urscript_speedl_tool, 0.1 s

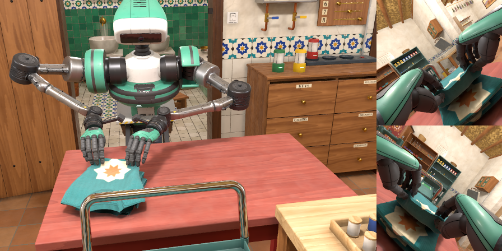R -302 557 1115, 16 80 -58, 14 -60 -79, 0, tips 16 46 121, 21 61 126, 4 61 126, -13 54 122, -27 56 109. L -195 558 1105, -27 80 -53, 30 60 74, 0, tips 18 -46 121, 22 -60 126, 4 -58 125, -12 -53 122, -28 -54 110. Base. Camera 644, -1 36 93, 100 1 0

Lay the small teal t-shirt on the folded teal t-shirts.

speedl(in_tool([0.004, -0.034, 0.003, 0.00, 0.00, 0.00]), a=5) # right
rq_move(255) # right
set_thumb([0.000, 0.000, 0.000]) # right
set_index([0.000, 0.000, 0.000]) # right
set_middle([0.000, 0.000, 0.000]) # right
set_ring([0.000, 0.000, 0.000]) # right
set_little([0.000, 0.000, 0.000]) # right
speedl(in_tool([0.009, 0.035, 0.002, 0.00, 0.00, 0.00]), a=5) # left
rq_move(255) # left
set_thumb([0.000, 0.000, 0.000]) # left
set_index([0.000, 0.000, 0.000]) # left
set_middle([0.000, 0.000, 0.000]) # left
set_ring([0.000, 0.000, 0.000]) # left
set_little([0.000, 0.000, 0.000]) # left
set_base([0.000, 0.000, 0.00])
